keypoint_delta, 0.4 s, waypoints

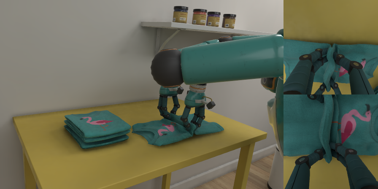R 138 337 959, 5 99 -13, -83 -3 -55, 3, tips 0 -17 145, 12 2 147, -12 4 145. L 212 336 854, -2 100 10, -84 3 -54, 3, tips 0 11 146, 12 -11 146, -12 -8 147. Base. Camera 1138, 2 25 97, 100 -7 0

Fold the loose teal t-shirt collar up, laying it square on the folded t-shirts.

R484473490496499497503500502t500528486i500477487m500482491 L484474489504499502496499497t500471483i500521490m500525487 B500500500
